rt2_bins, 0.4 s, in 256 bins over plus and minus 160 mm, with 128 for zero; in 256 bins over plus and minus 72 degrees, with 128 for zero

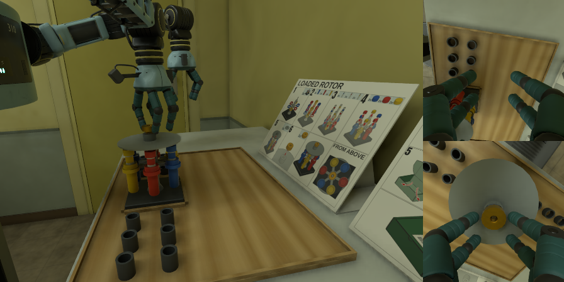R 431 -75 184, 0 0 -100, -52 85 0, 37, tips 19 -27 131, 19 27 131, -19 26 131, -19 -26 131. L 517 127 228, 0 0 -100, 99 14 0, 44, tips 18 30 131, 19 -30 131, -19 -30 131, -19 30 131. Base. Camera 449 -638 301, 19 94 -28, 98 -21 -3

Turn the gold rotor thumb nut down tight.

0 117 133 128 128 128 211 170 128 128 128 128 128 128 128 128 128 128 128 128 128 128 128 128 128 128 154 128 128 128 128 128 128 128 128 128 128 128 128 128 128 128
